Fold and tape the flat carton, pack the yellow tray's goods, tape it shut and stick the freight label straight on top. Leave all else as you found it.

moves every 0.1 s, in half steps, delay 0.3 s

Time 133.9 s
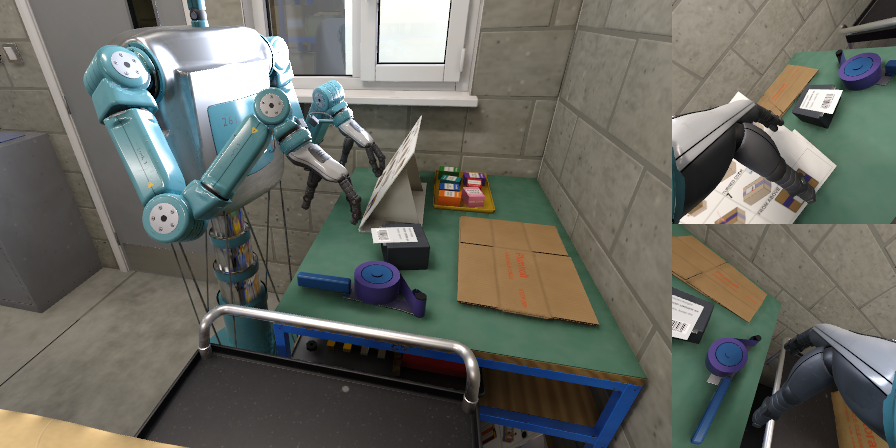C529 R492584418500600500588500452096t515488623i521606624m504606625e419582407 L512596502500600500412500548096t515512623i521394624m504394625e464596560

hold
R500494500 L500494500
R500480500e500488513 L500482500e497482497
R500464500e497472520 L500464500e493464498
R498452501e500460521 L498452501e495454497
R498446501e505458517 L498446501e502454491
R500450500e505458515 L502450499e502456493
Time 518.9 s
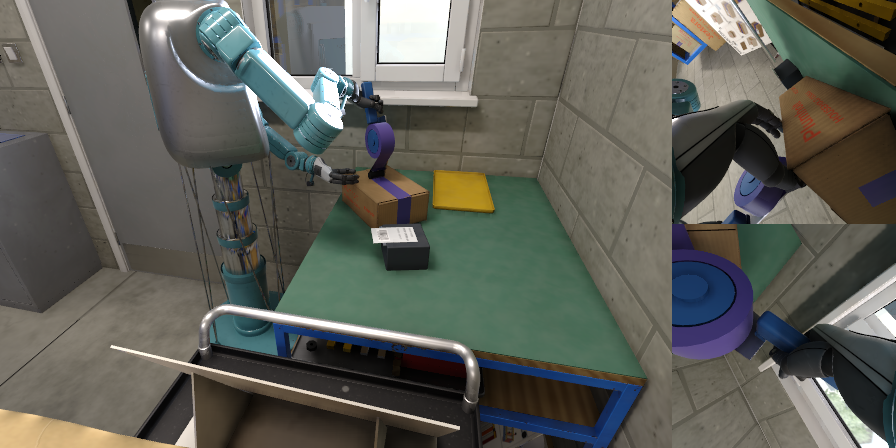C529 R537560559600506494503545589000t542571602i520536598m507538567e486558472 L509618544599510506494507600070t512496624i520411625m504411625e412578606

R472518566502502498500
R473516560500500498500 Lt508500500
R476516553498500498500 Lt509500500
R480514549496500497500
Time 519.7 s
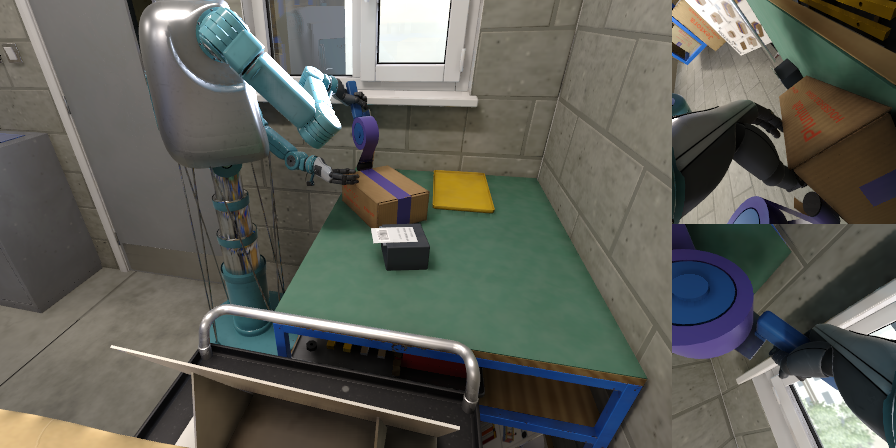C529 R526562583600501494505554584000t543572601i520536598m507537567e485563500 L510618544599509506494507600070t514496624i521411625m504411625e412578606

R485516538483500494500m496505497
R487518538483500494500i499492494m496504497
R486520536483500494500t496513488m496504496 Lt510500500
R486524534481498494500i499492493m498503494 Lt511500500
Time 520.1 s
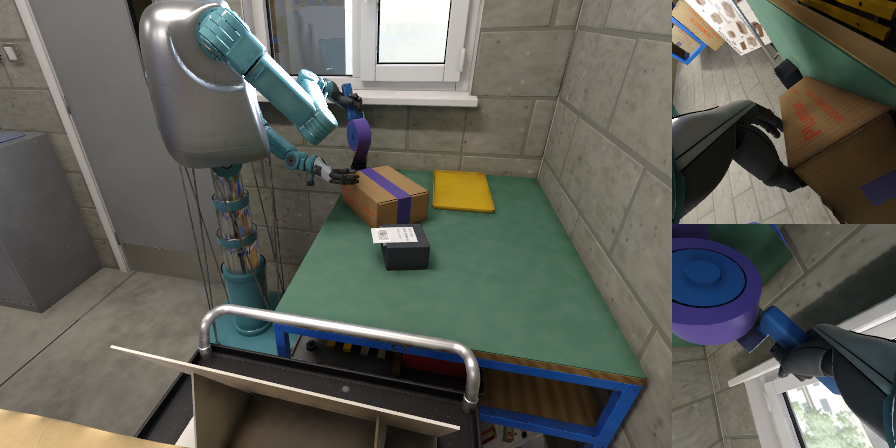C529 R522564592600495494508560580000t543574600i520538599m506537568e483563509 L510618544599509506494507600070t514496624i521411625m504411625e412578606

R488530530481498494500
R489534528483500494500 Lt511499501i502499501
R491536523483500494500e492490531
R494534515481500494500e505484526
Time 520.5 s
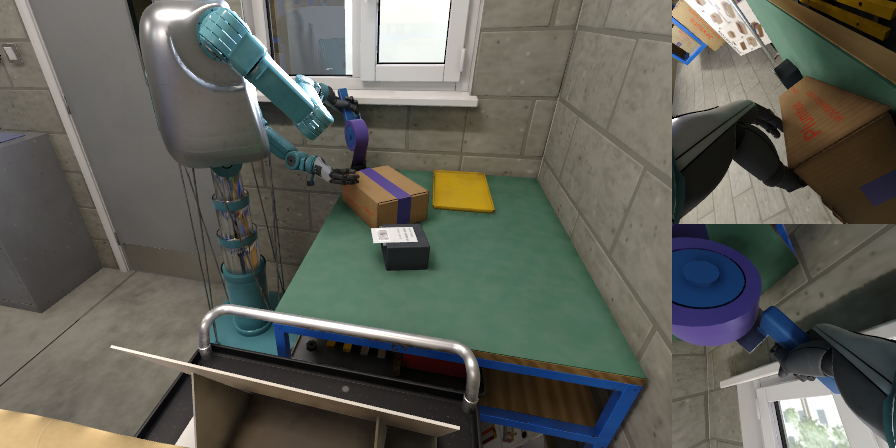C529 R519568600599489495511568572000t543574600i520538599m503537568e480563518 L510618544599509506494507600070t514496624i521411625m504411625e412578606

R501528504479500495500e512480519 Lt511499500
R504520499479500495500e514478516
R504512498479500493500e510480515
R502508500477500493500 Lt512499500i502499499
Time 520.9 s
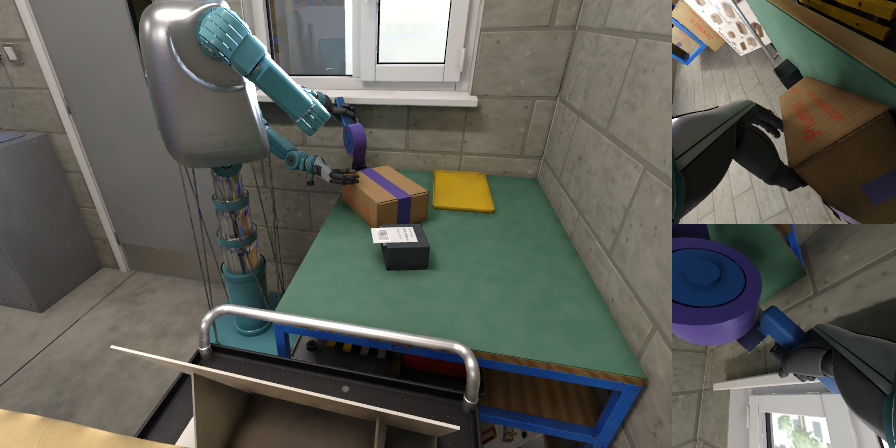C529 R516575605598483496516576564000t543574600i520538599m503537568e478561524 L509618544599509506494507600070t514496625i521410626m504411625e412578606

R500506502475500493500
R502502502479500495500
R504502498481500494500
L500514500i502500500
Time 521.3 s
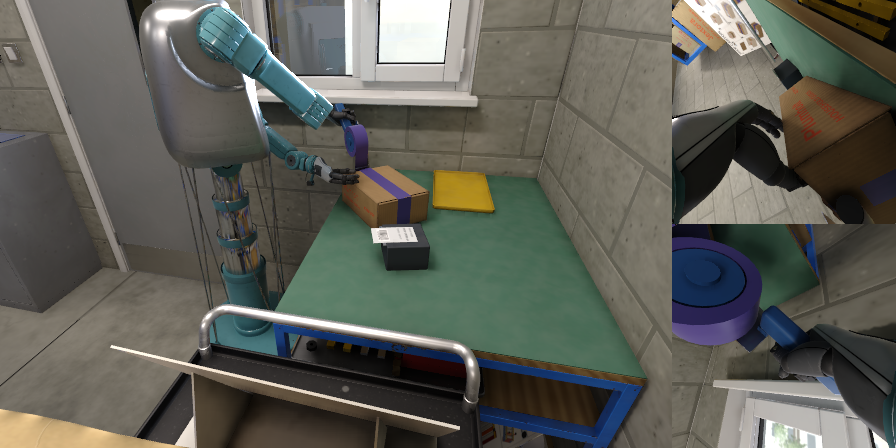C529 R516578605597477499520583552000t543574600i520538599m503537568e479558527 L510618544599509506494507600070t514496624i521411626m504411625e412578606

R505502495
hold
Lt512500500
hold
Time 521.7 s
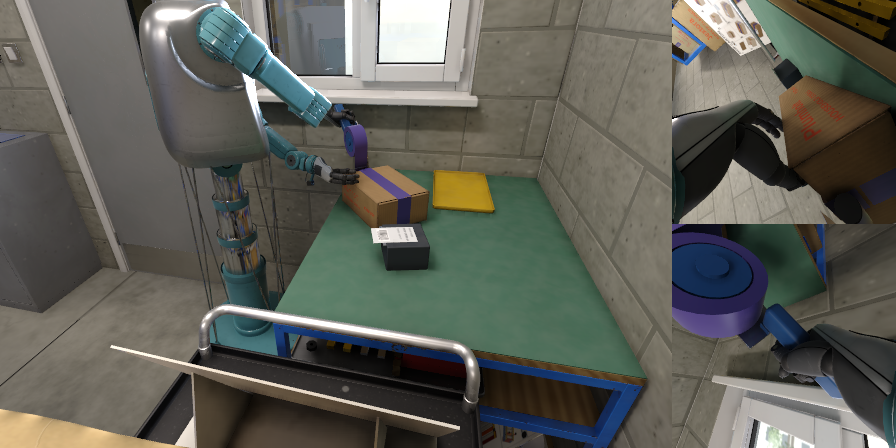C529 R516578606596474501523586546000t544575599i520538599m504536568e479557529 L510618544599509506493507600070t515495624i521410625m504411625e412578605

R505506495
R505512495490500497500
R505520495
R507526493
R510520487494498501500
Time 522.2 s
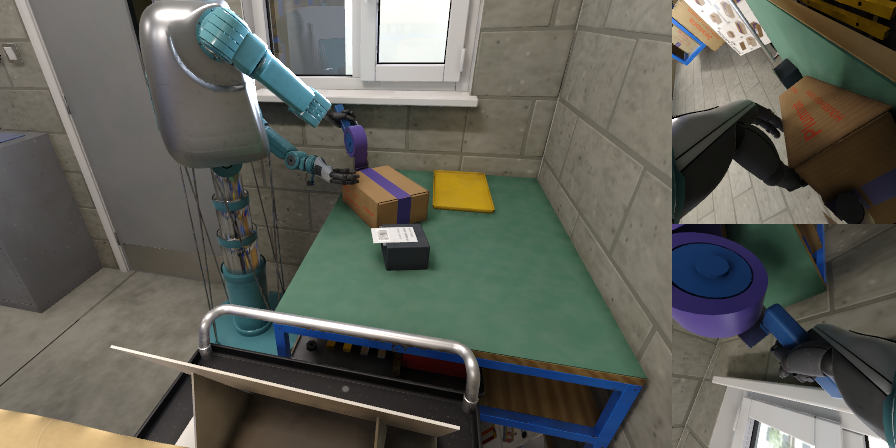C529 R516579606596474501523586546000t544575599i520538599m504536568e478557529 L510618544599509506493507600070t515496624i521411625m504411625e412578605

R513506478500498502500
R516496470507500505500 Li501500501
R516490468509500505500
R516488468509498505500 Lt512499500
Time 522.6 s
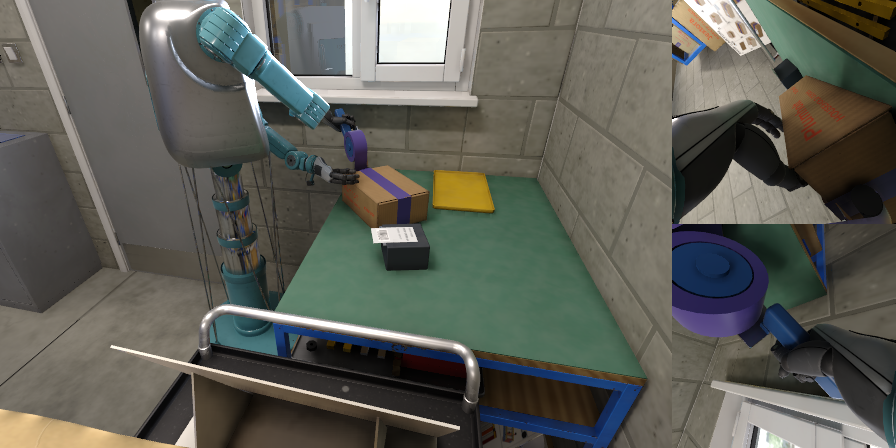C529 R516583605597474501522586547000t544575598i520538599m504536568e477558529 L510618544599509506493507600070t515496624i521411625m504411625e412578605

R518486469511498507500
R518486469511500507500
R516486470511500507500
R516488468513500506500
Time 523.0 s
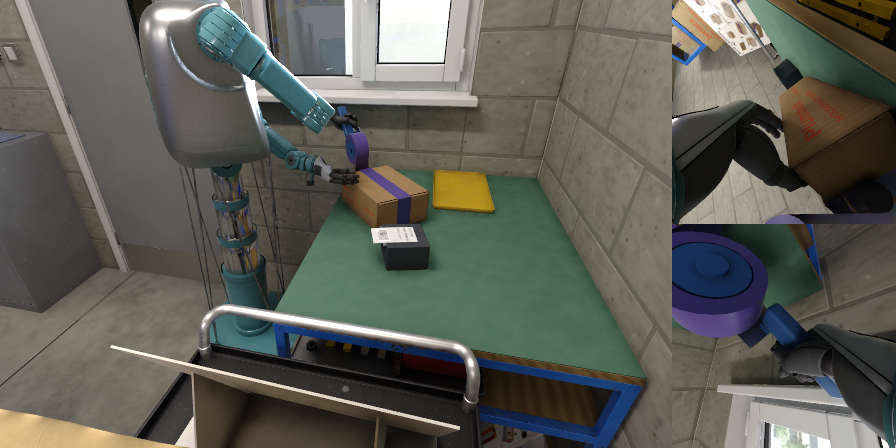C529 R518581599598480498518580557000t544575599i520538599m504536568e481559522 L510618544599509506494507600071t515496624i521411626m504411625e412578605

R518488467513500506500 Li502499499
R518486467513500506500
R516486470513500506500
R514488470513500506500 Lt512498501
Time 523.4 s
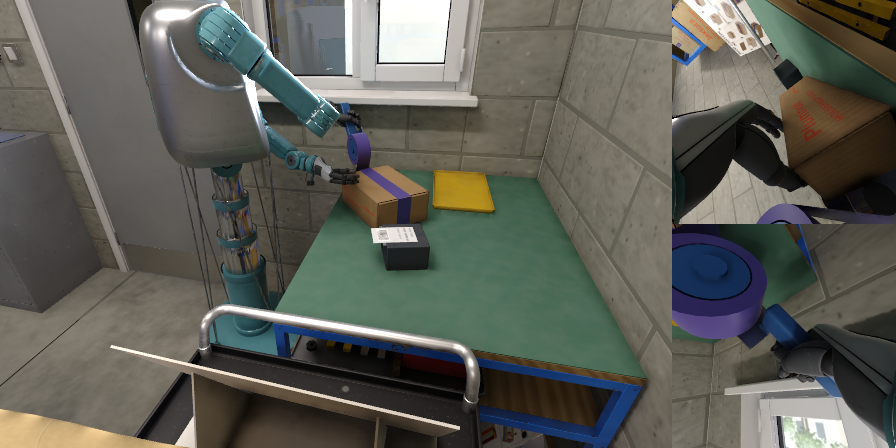C529 R521578593599486496513573567000t543575599i520538599m503536568e485560514 L510618544599509506494507600071t515496624i521411626m504411625e412578605

R515488474511500507500 Li501499500
R507488489506500503500
R499488508e505492511
R490488530494500499500
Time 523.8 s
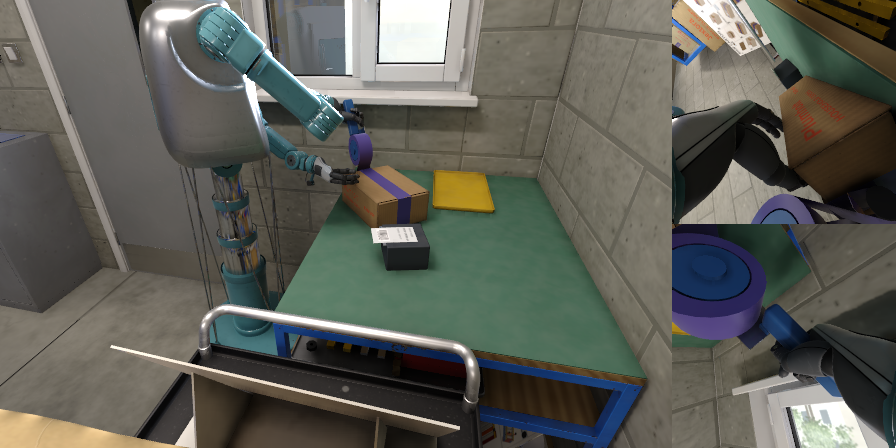C529 R524576588600492495509565576000t543575599i520538599m503536568e487560505 L510618544599509506493507600071t515496625i521411625m504411625e412578605

R485486542492500499500
R480486547492500499500
R482482547494500499500 L498512500t512497499
R487468538500500502500 L496500499
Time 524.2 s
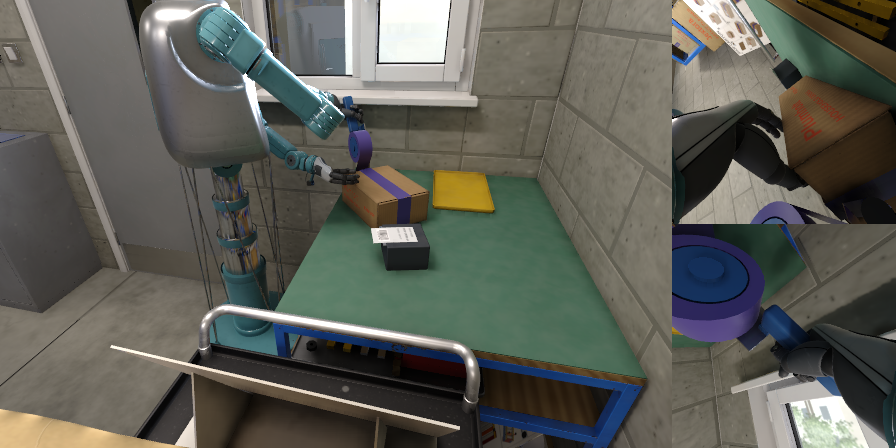C529 R523573591600492494509564576000t543575599i520538599m503536568e488559506 L510618544599509506493506600071t515496625i521411625m504411625e411578605

R491452525507500505500 L489482495i502499501
R497432504511500507500 L476462489i501500501
R502420488513500506500 L462446485t505499500i499501500
R509424477511500505500 L462444483t495501500
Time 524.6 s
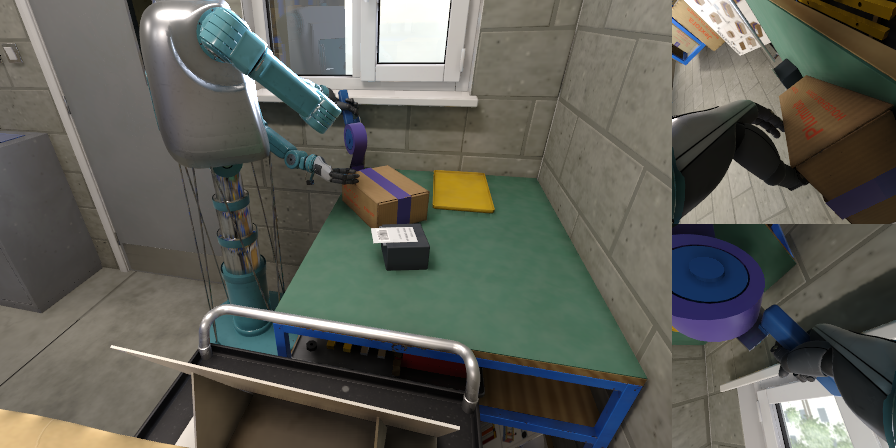C529 R519568599600492494510565576000t543575599i520538599m503536568e485558517 L509617544599510506493506600070t518495624i522410625m504411625e411579606

R511440476506500503500 L466456486t490502500
R508464483 L479474491t491502500
R503486494 Lt494501500
R500498500
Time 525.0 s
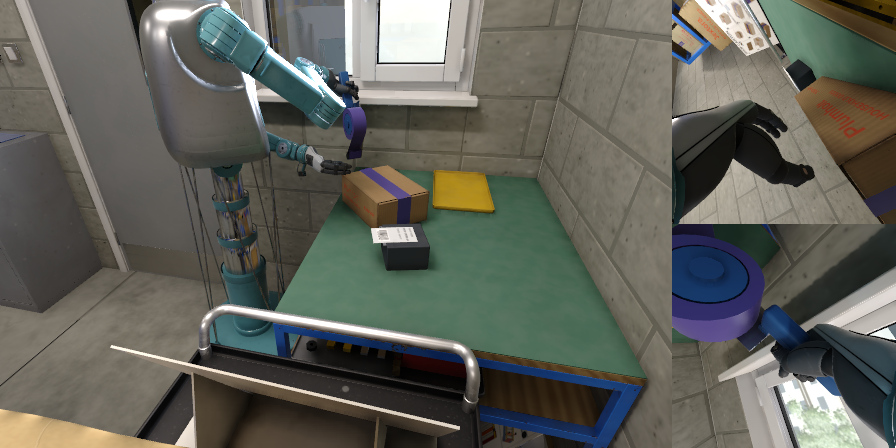C529 R520553597600496494507558581000t543575599i520538599m503536568e488555516 L502607541599511506494507600068t523494624i521411625m504411625e399582605

hold
hold
hold
hold
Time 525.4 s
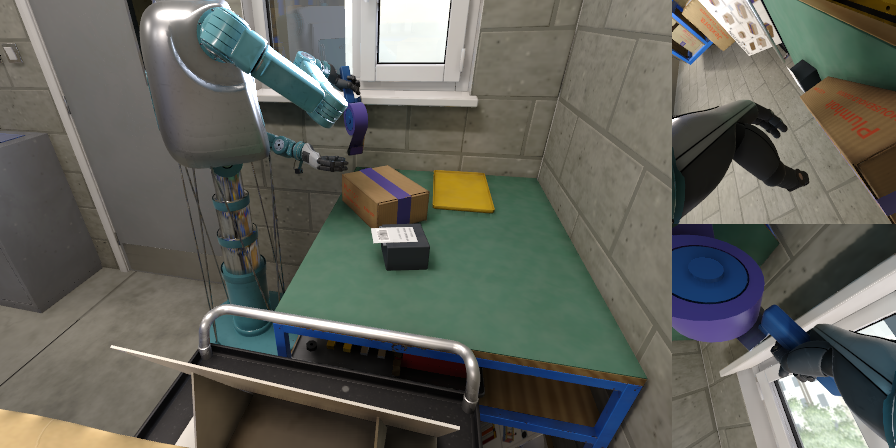C529 R521550595600497494507557582000t543575599i520538599m503536568e490554515 L500605540599511506494507600070t515495624i521411625m504411625e395583603

R498500500
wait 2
R498498500
hold
R501498494498498500500
R506496481498494496500
R515496462497490492500e523494443
R524494434496482484500e530490401
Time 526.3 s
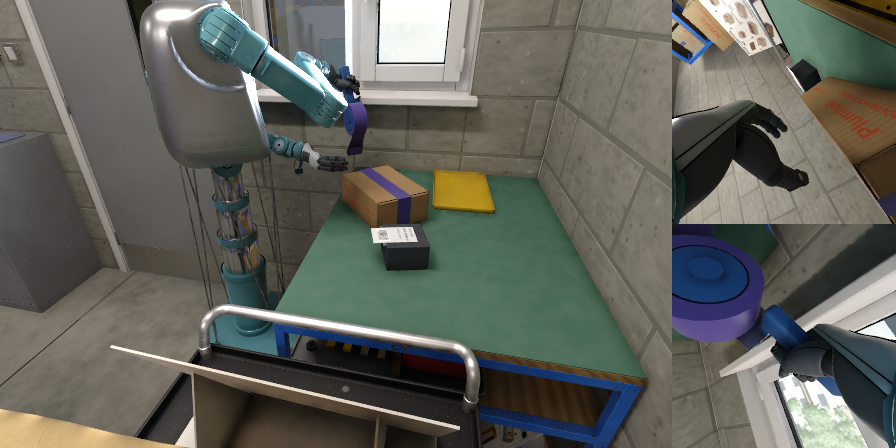C529 R520550596600496494507557582000t543575599i520538599m503536568e490554515 L500605540599511506494507600070t515495624i521411625m504411625e395583603

R532492415495476478500e530484367
R530496405493474477500e519476350
R526500406491474475500e508468352
R517506411487476473500e494462360
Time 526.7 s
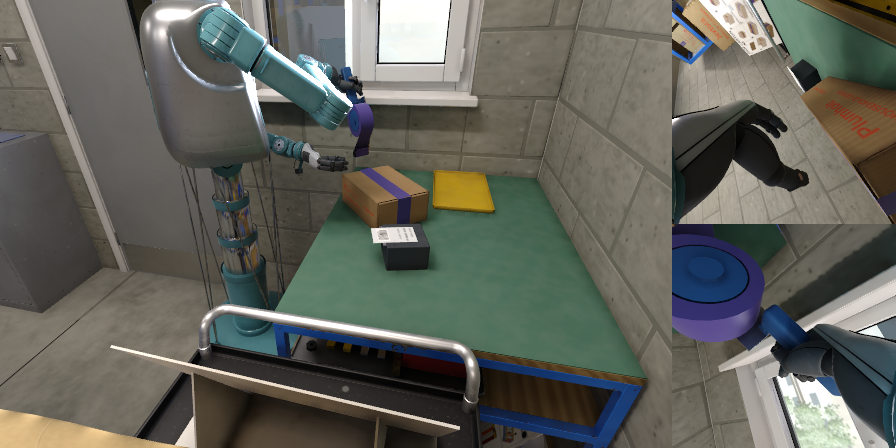C529 R523549588599490502505557582000t543575599i520538599m503536568e494553503 L500605540599511505494507600070t515495624i521411625m504411625e395583603

R510516416481478474500e482460375
R500522421479480474500e472462391 L500498500
R495530426477484475500e468464405
R489532431475486475500e466466420
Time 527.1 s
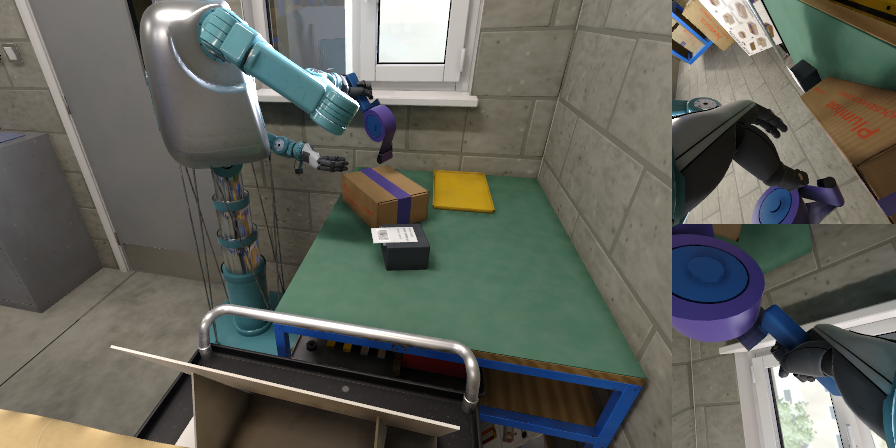C529 R528549569594473521500562579000t543575599i520538599m503536568e495547472 L500605540599511505494507600070t515495624i521411625m504411625e395583603

R488534433472486473500e465466428
R488538433470486473500e465464434
R488536433471484475500e462462440
R486536433471484477500e465456446
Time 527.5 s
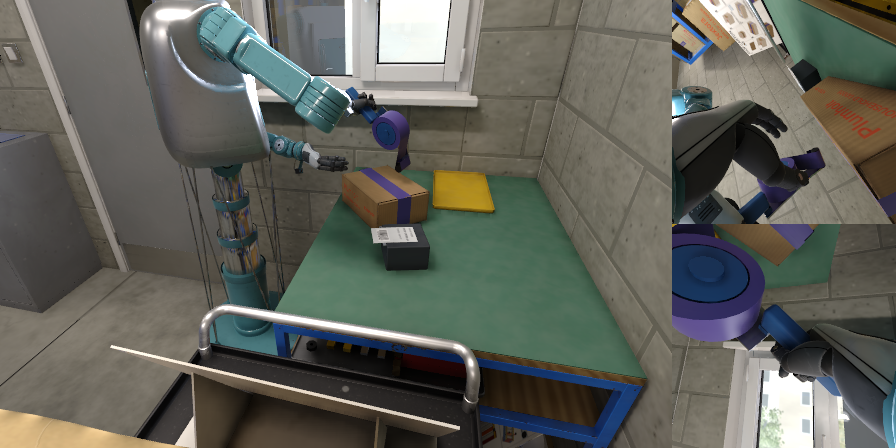C529 R527554554584462538502573568000t543575599i520538599m503536568e489540452 L501604540599511505494507600070t515495624i521411625m504411625e395582603

R486536433471484479500
R487534431470484484500
R487534429466482490500
R487530431465482494500
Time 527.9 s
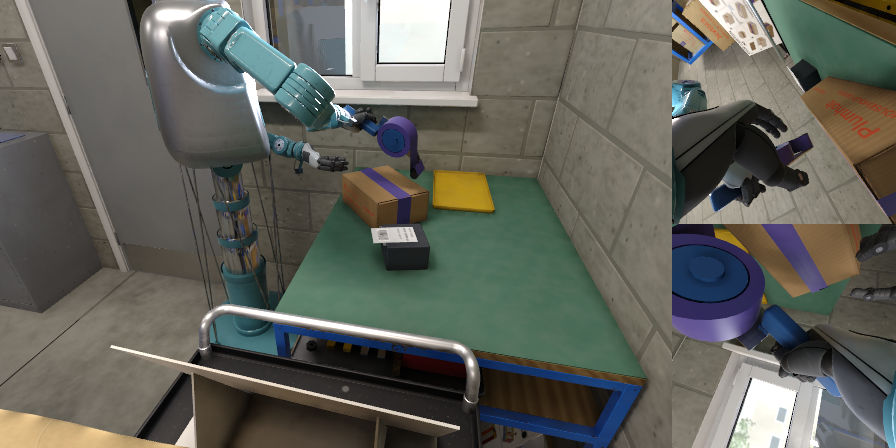C529 R523562541572457555509584554000t543575599i520538599m503536568e481531439 L500605540599511505494507600070t515495624i521411625m504411625e395583603

R486530433464482499500
R486528435464484503500
R488526435464484505500
R490524437465482506500
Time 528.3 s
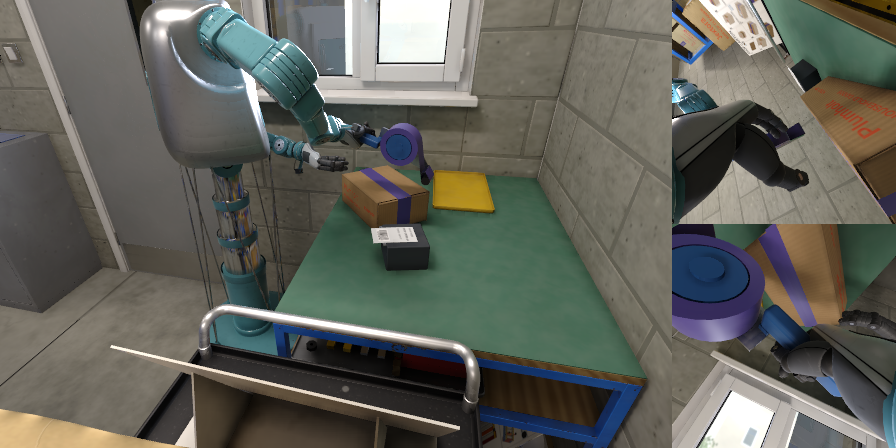C529 R520570527561467572509593535000t543575599i520538599m503536568e473520430 L500605540599511505494507600070t515495624i521411625m504411625e395583603

R491522443467484506500
R494518456474488505500
R496512466482492502500
R498510468484494500500
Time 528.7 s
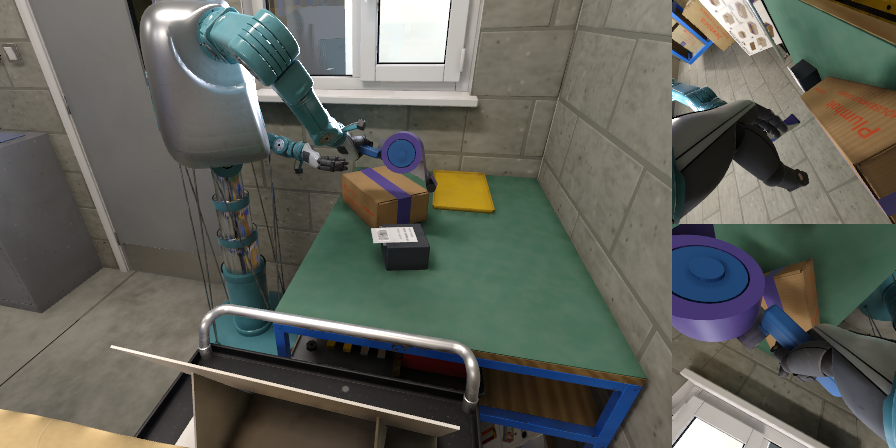C529 R517577514552489585502599512000t543575599i520538599m503536568e466509425 L500605540599511505494507600070t515495624i521411625m504411625e395583603

R498512466482494500500e474500489 Le500498500
R495516458478490501500e466504486 Le500498500
R491520447472488504500
R486528433467488506500
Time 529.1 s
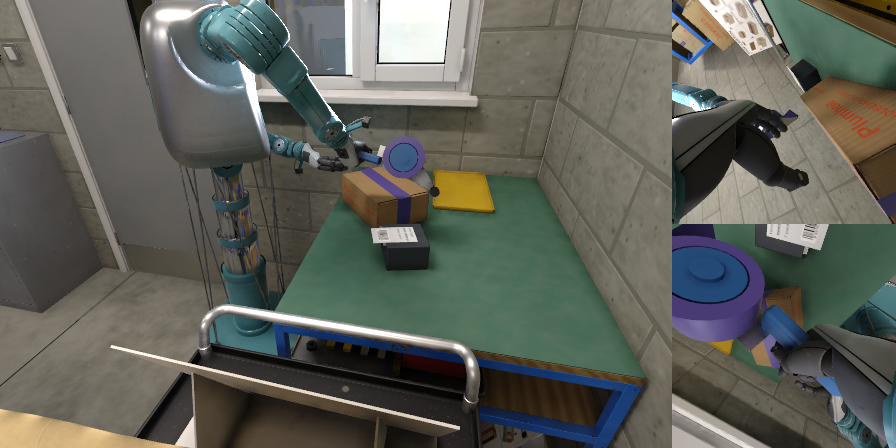C529 R515581507546503589497600498000t543575599i520538599m503536568e463505423 L501605540599511505494507600070t515495624i521411625m504411625e395583603

R485532427463486509500
R485536425463486507500
R480540424463488507500
R476544420463490507500
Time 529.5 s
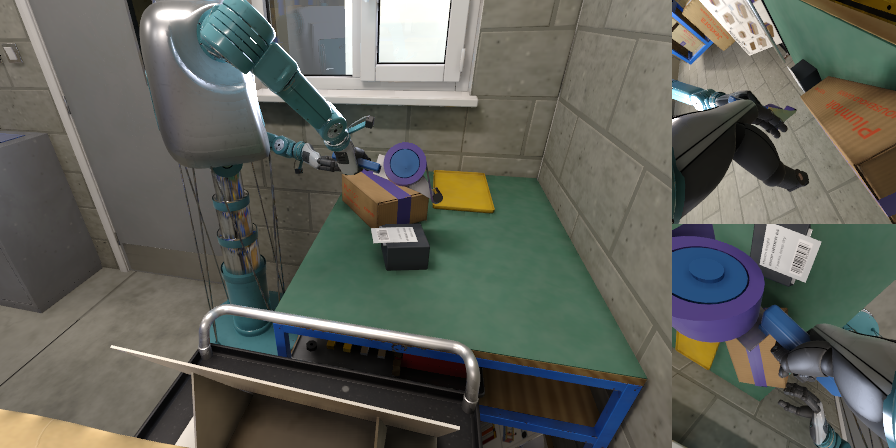C529 R512586497538521590494598480000t543575599i520538599m503536568e457504421 L500605540599511505494507600070t515495624i521411625m504411625e395583603

R474546419463490509500
R471550417463490509500
R471550417461492507500
R471552415461492507500
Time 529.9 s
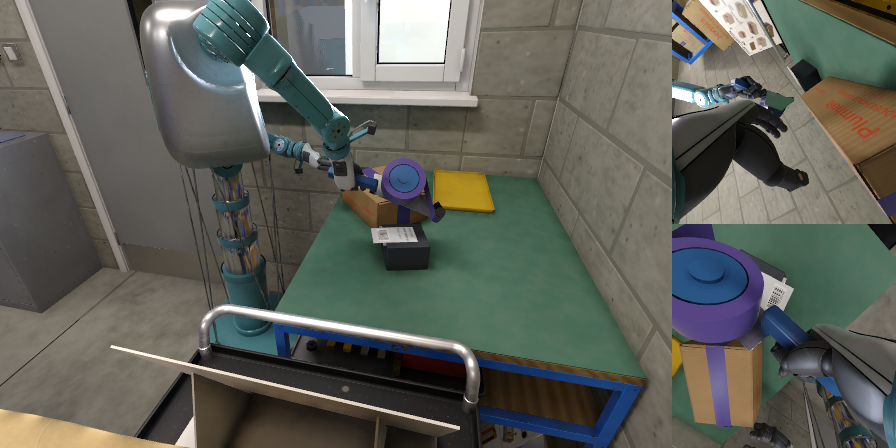C529 R508596482528546584490589455000t543575599i520538599m503536568e455501421 L501605540599511505494507600070t515495624i521411625m504411625e395583603

R471552415463492507500
R469554415463492507500
R469554417461492507500
R470552419461492509500
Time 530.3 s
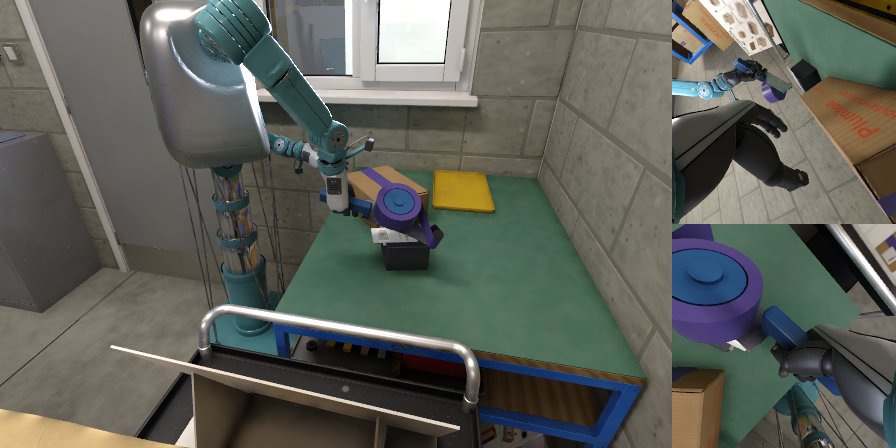C529 R501608464518568571487573433000t543574600i520538599m503536568e457501421 L500605540599511506494507600070t515495624i521411625m504411625e395583603

R472550421463494507500
R477542432468494504500
R484530454478496503500
R491516473486498500500
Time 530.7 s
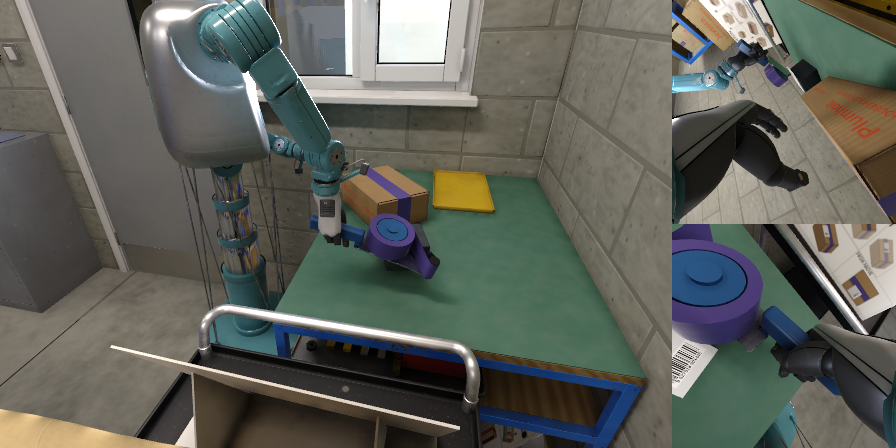C529 R494620446508585551488552416000t542574600i520538599m503537568e461505422 L500605540599511506494507600070t515495624i521411625m504411625e395583603

hold
hold
hold
hold
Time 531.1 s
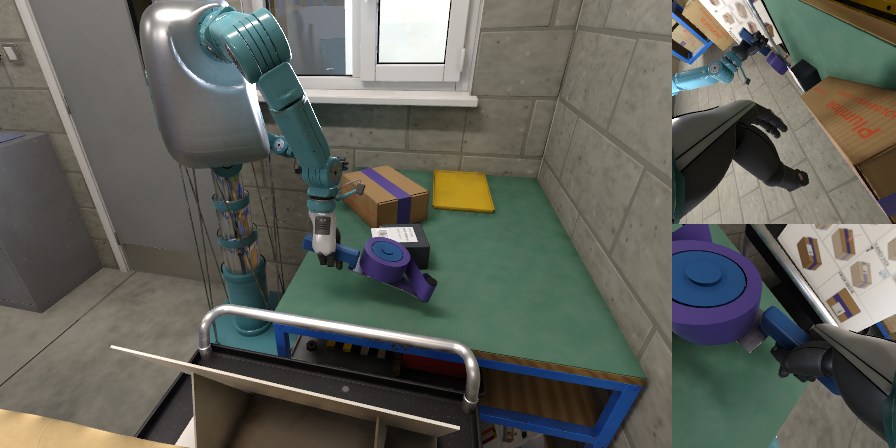C529 R490628434503593537488537408000t542574600i520538599m503537568e464510424 L500605540599511506494507600070t515495624i521411625m504411625e395583603

R500496500499500496500
R500498500
R500504498
R502512498501502496500
R502524500501504494500
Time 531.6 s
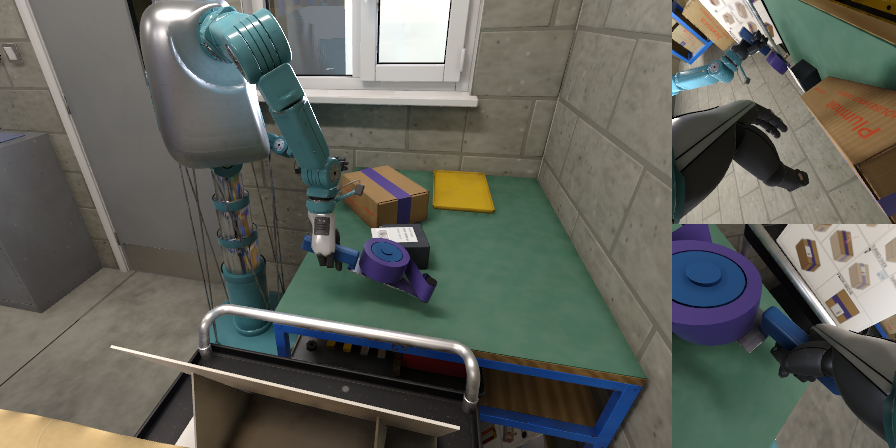C529 R490628434503593537489537408000t542574600i520538599m503537568e464510424 L501605540599511506494507600070t515495624i521411625m504411625e395583603

R500534500499504494500
R500532500
R502526500499502496500
R502518500
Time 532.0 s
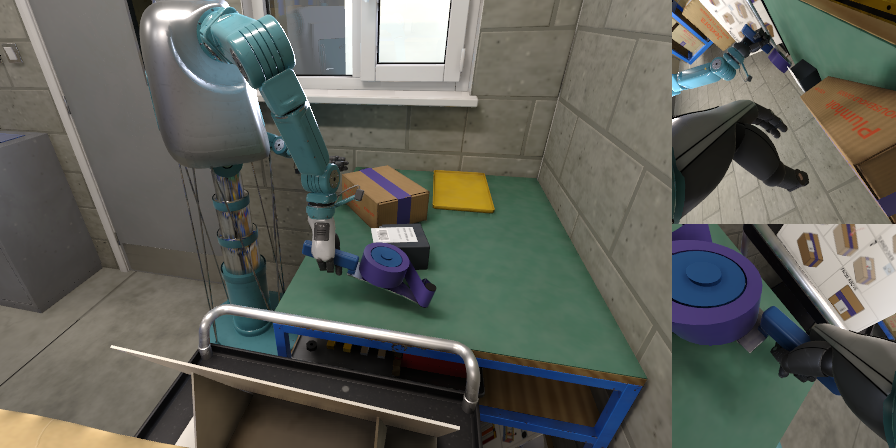C529 R490632434505593538488538408000t542574600i520538599m503537568e466512424 L500605540599511506494507600070t515495624i521411625m504411625e395583603

R500510498
R502502498498500496500
hold
hold
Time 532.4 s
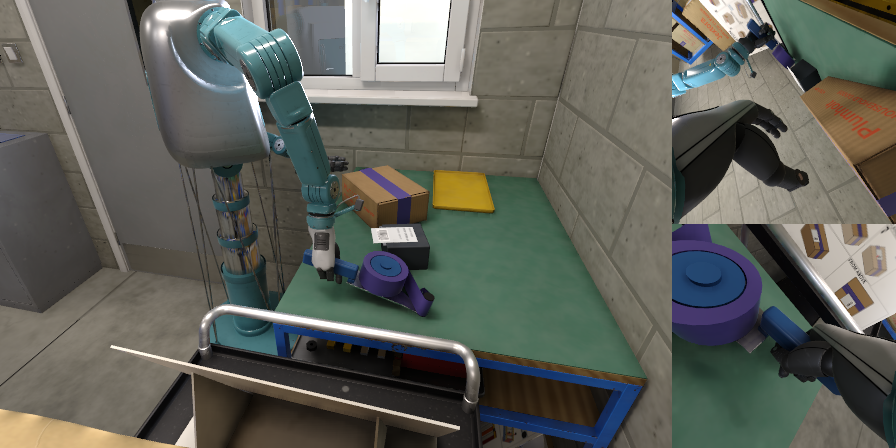C529 R490638434506592538487538409000t542574600i520538599m503537568e468517426 L500605540599511506494507600070t515495624i521411625m504411625e395583603

hold
hold
hold
R502496500
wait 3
Rt493480518i500503506m501500510
Rt493467523i500504507m501502512
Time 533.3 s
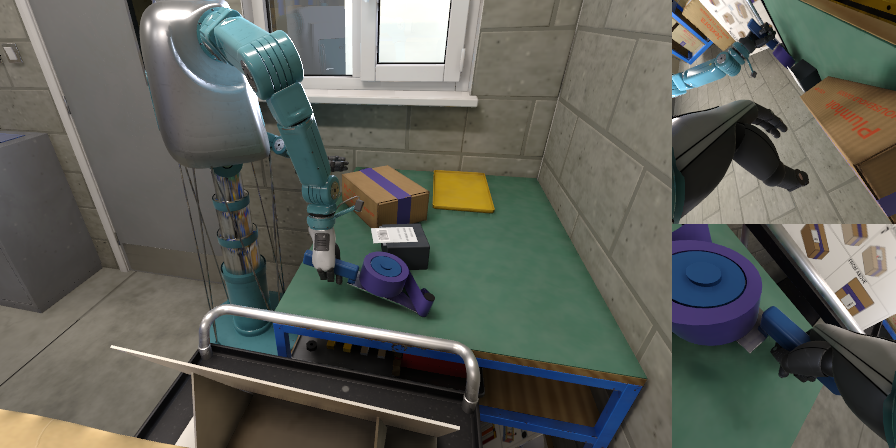C529 R490638434506593537487538408000t542574600i520538599m503537568e469517426 L500605540599511506494507600070t515495624i521411625m504411625e395583603

Rt494466520i500505507m502503512
Rt496462512i500499504m502505512
Rt498462505i500494500m502506512
R500500500500500502500t496469502i500491499m501507512
Rt495484500i499491498m499507511
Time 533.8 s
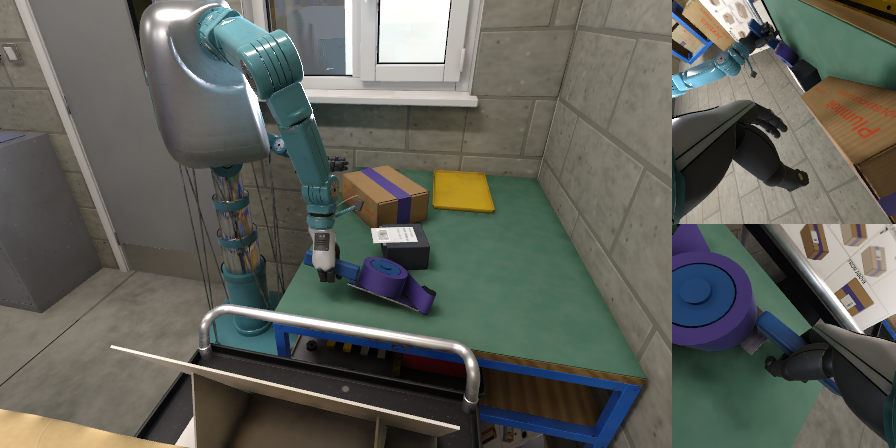C529 R490638434507593537487537408000t537546621i521543606m504538579e469517426 L500605540599511505494507600070t515495624i521411625m504411625e395583603

Rt495499500i499495500m499503508
Rt497505500i500503505m499496503
Rt498506500i502512509m500492500
Rt497505500i502515510m500493501
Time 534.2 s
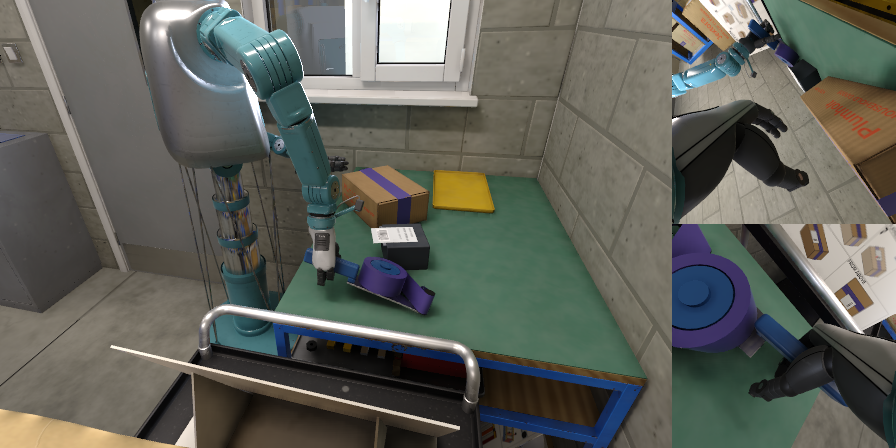C529 R490638434506593537486538408016t532509626i520535607m505545594e469517426 L500605540599511506494507600070t515495624i521411625m504411625e395583603

R500500500t493505500i502516509m500491499
Rt492493498i500502503m500501505
Rt491494496i500518506m500512511
Rt496490498i499519506m501513512
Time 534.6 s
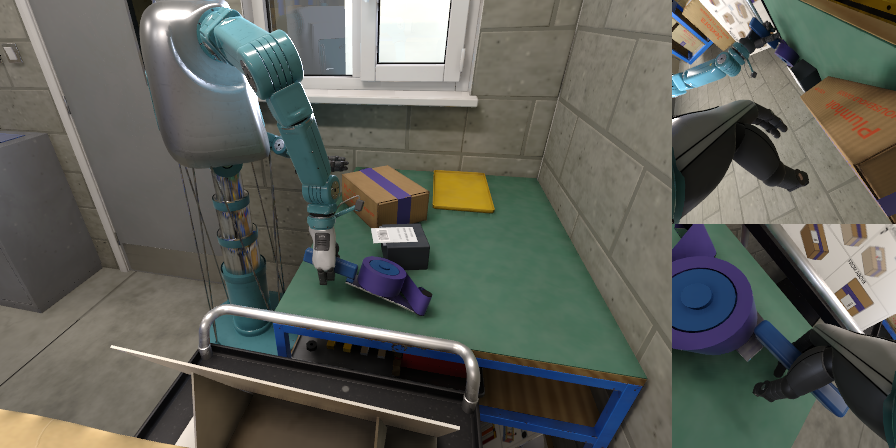C529 R490638434506593537487538408013t529514626i521544616m505541599e469517426 L500605540599511506494507600070t515495624i521411625m504411625e395583603

Rt500494499i498519505m501514511
Rt503496501i496520502m502515509
Ri495519500m502516508
Ri498517499m502517507
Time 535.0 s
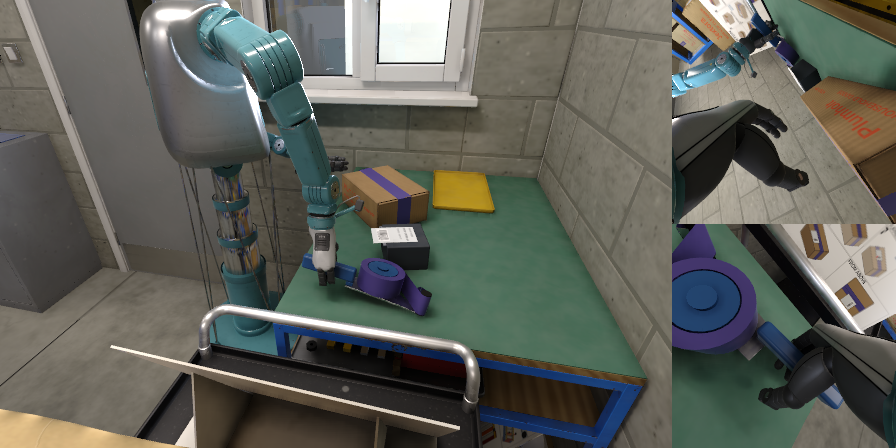C529 R490638434506593537487538408031t519510624i521563624m505548610e469517426 L500605540599511506494507600070t515495624i521411625m504411625e395583603

Ri501510498m501516504
Ri502502499m499514501
Ri502497500m498512499
Rm497511498
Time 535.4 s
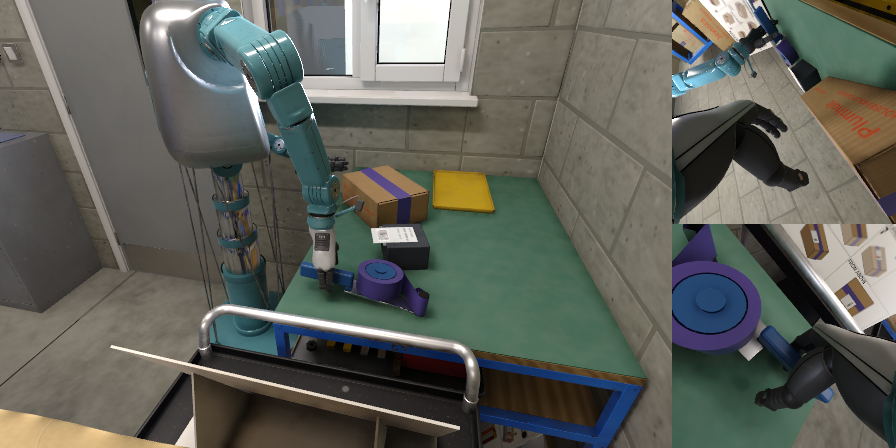C529 R490638434506593537487538408056t522506625i518587626m507568622e469517426 L500605540599511506494507600070t515495624i521411625m504411625e395583603

Ri501497501m498510497
Ri501496500m500510496
Ri501495500m503508498
R500490502i500495499m502500501
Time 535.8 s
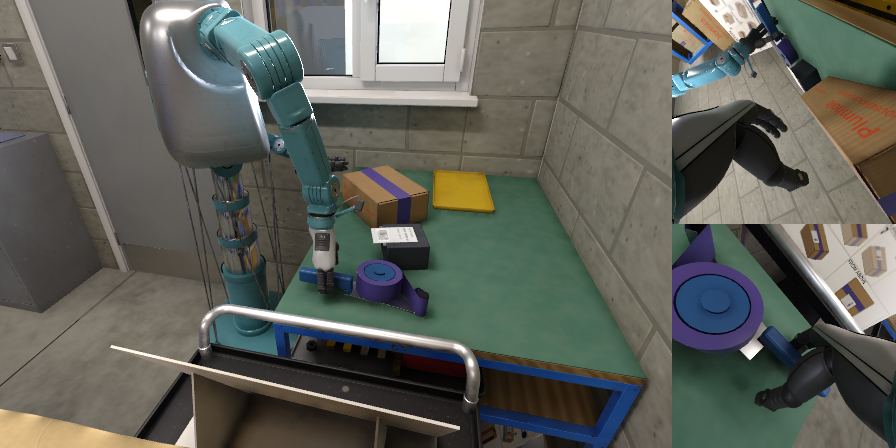C529 R490638434506593537487538408066t522506625i521588625m505584622e469517426 L500605540599511506494507600070t515495624i521411625m504411625e395583603

R500478502m501495502
R500456500i499499499m500494502
R500436500i499502500
R500424500i499504501
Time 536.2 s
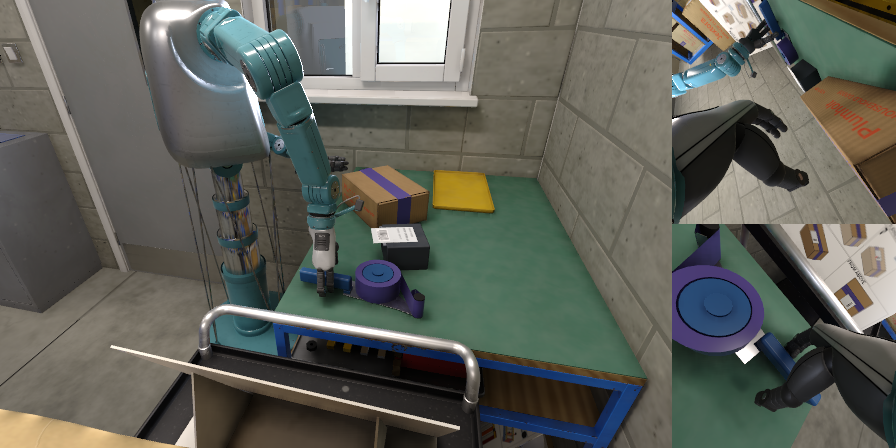C529 R490637434506593537486538408069t522506625i522585625m506594619e468517426 L500605540599511506494507600070t515495624i521411625m504411625e395583603

R500424500e453448482
R500440500i500501500m499499502
R498460500m498499503
R500480500i501499500
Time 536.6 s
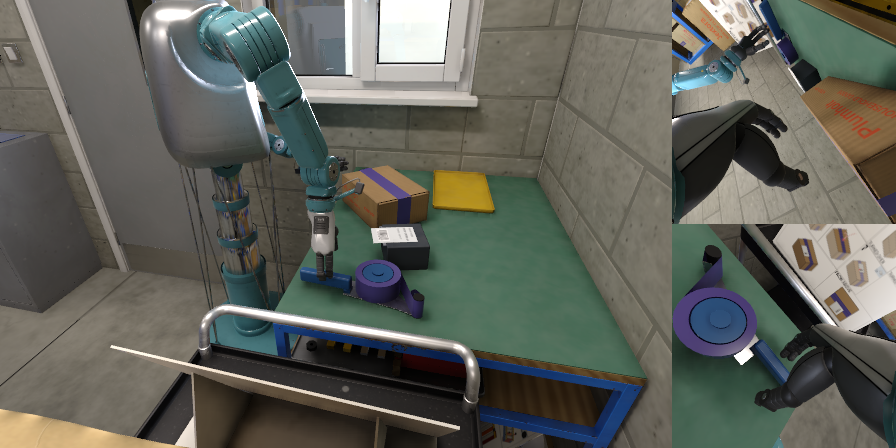C529 R490625434506593537487537408066t522506625i521586625m506588621e463507423 L500605540599511506494507600070t515495624i521411625m504411625e395583603

R500492500m499499502
hold
hold
hold
